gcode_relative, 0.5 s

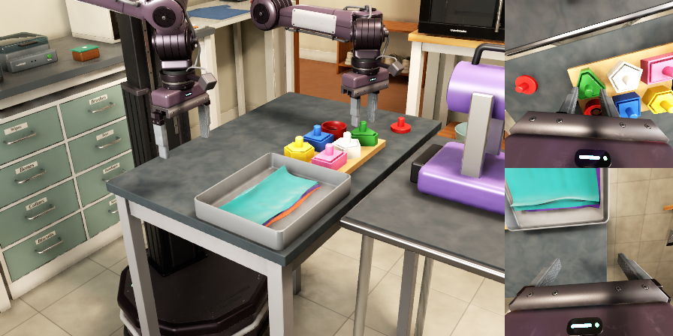R 417 -197 135, 0 0 -100, 26 -97 0, 110. L 496 256 82, 0 0 -100, -8 -100 0, 40. Base. Camera 1307 -673 570, -72 52 -45, 60 80 -5

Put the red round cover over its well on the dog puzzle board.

T2 G91 G1 X-2.4 Y25.3 Z17.3 A0.0 B0.0 C0.5 S39.9
